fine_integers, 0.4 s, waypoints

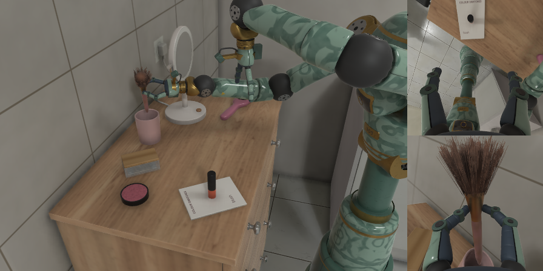R 625 -281 216, 100 2 9, -3 -88 48, 14, tips 0 -12 96, 0 13 96. L 411 -47 297, 0 0 -100, 0 -100 0, 83, tips 0 50 96, 0 -49 97. Camera 649 629 641, -17 -82 -55, -97 22 -3
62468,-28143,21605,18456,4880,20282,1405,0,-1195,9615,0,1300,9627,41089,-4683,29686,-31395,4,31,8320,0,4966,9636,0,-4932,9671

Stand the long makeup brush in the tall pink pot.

62642,-30066,16020,18460,4875,20281,12,0,25,9110,0,-436,8865,41079,-4682,29685,-31406,7,16,8320,0,4966,9636,0,-4932,9671
